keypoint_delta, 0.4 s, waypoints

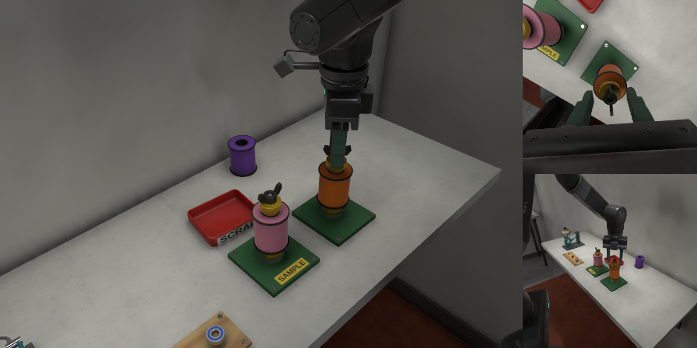R 110 407 590, 0 100 0, 10 0 99, 48. Base. Camera 552, -2 61 79, 100 3 0

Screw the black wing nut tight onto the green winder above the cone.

R510485490500500500500500500 B500500500
